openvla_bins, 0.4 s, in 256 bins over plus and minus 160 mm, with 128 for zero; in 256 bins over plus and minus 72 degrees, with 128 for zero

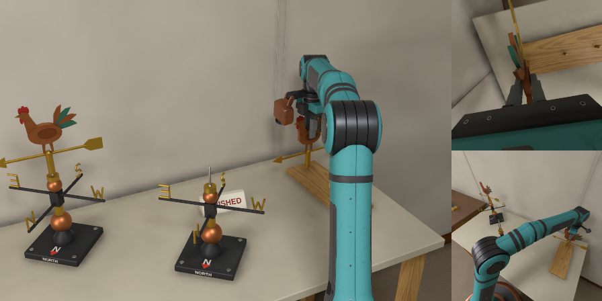R 276 -58 1834, 1 88 48, 47 42 -78, 18. Camera 992, -1 -88 -48

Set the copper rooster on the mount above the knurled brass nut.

115 87 86 128 130 129 1
